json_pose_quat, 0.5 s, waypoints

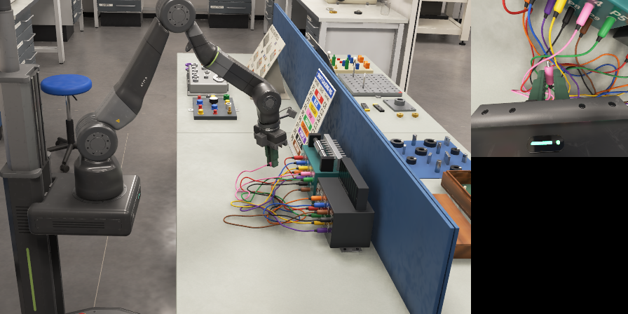R 598 89 978, 15 10 -98, 57 -82 0, 13. Base. Camera 420 -1662 1786, 3 91 -41, 100 -2 3
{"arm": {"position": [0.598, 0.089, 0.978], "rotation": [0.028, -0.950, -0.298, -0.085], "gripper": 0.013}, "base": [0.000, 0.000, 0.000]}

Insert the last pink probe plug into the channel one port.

{"arm": {"position": [0.675, -0.030, 0.970], "rotation": [0.005, -0.994, -0.054, -0.090], "gripper": 0.000}}
